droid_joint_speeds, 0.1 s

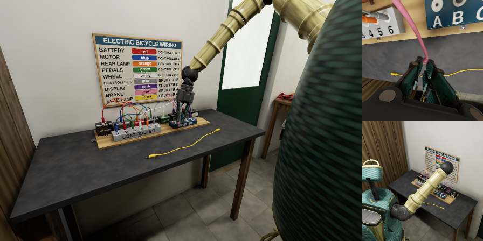R joints 138 34 13 115 -30 -31 60, 655 -253 106, -1 32 -95, -71 -67 -22, 12. Torso joints 659. Base. Camera 194 379 408, 54 -75 -37, -80 -59 3

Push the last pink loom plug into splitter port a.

[0.16, -0.43, -0.35, 0.16, -0.38, 0.46, 0.01, 1.00, 0.000, 0.000, 0.000, 0.00]
